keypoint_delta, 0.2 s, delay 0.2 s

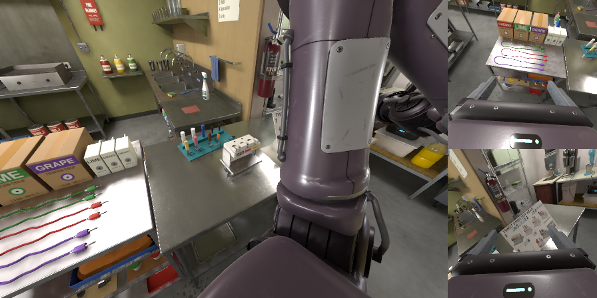R 394 168 444, 19 26 95, 94 24 -25, 110. L -489 176 -178, -43 64 64, 83 0 56, 110. Base. Head -48 39. Camera 620, 0 62 78, 100 0 0

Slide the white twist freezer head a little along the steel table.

R500500501500501500500501500 L500500501500500500500500500 B510422448
